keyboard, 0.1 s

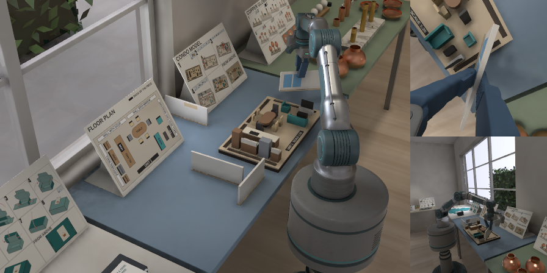R 410 1306 2282, -4 99 -13, -18 12 98, 7. Base. Camera 1463, 0 58 81, 100 1 0

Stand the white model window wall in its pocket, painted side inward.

> a6 f8 s5 k1 e9 l1 x7
